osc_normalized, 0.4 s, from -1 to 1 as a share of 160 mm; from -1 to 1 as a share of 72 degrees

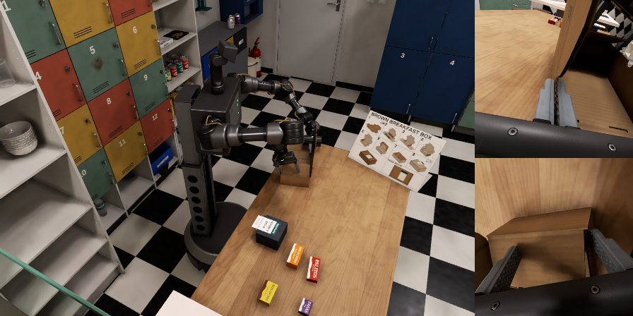R 439 -88 85, 34 3 -94, -94 2 -34, 92. L 554 133 56, 2 -99 -17, -100 -2 1, 3. Base. Camera 474 -1444 1305, -18 75 -64, 98 20 -3

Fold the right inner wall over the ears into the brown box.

[-0.106, 0.034, -0.075, -0.080, 0.076, 0.215, -0.99, 0.000, 0.000, 0.000, 0.000, 0.000, 0.000, 0.99, 0.000, 0.000, 0.000]
